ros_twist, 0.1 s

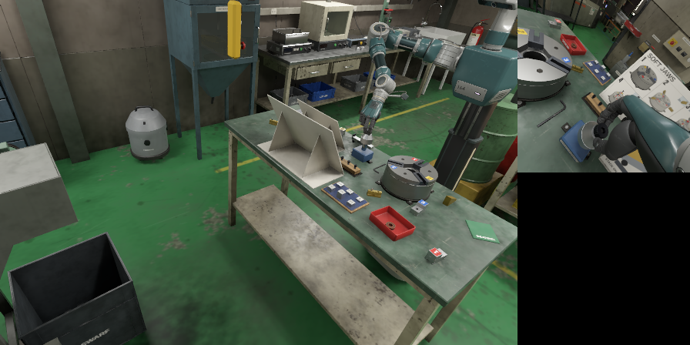R 470 -157 972, -1 1 -100, 92 40 -1, 24, tips 15 25 124, 24 64 126, 6 64 126, -10 40 66, -21 39 60. Base. Camera 1586 724 1618, -42 -70 -58, -88 47 6

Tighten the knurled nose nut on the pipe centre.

twist: {linear: {x: 0.000, y: -0.008, z: -0.001}, angular: {x: -0.03, y: -0.03, z: -1.63}}
gripper: {position: 0.008}
thumb: {thumb_x: -0.001, thumb_y: 0.053, thumb_z: -0.005}
index: {index_x: 0.001, index_y: 0.038, index_z: -0.008}
middle: {middle_x: 0.001, middle_y: -0.035, middle_z: -0.015}
ring: {ring_x: 0.000, ring_y: 0.000, ring_z: 0.000}
little: {little_x: 0.000, little_y: 0.000, little_z: 0.000}
cmd_vel: {linear: {x: 0.000, y: 0.000}, angular: {z: 0.00}}
